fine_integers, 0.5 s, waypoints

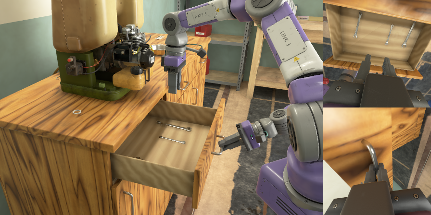R 433 78 741, 38 79 -48, -33 -37 -87, 10. L 554 226 949, 0 0 -100, 73 -69 0, 32. Camera -249 623 1315, 82 -36 -44, -39 -92 1
43327,7791,74085,-19909,6038,-1856,980,55356,22557,94862,-28856,-12393,24,3152

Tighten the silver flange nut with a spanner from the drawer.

43318,7697,74085,-19888,6047,-1759,41,61659,19879,82083,-29151,-11785,-52,3152
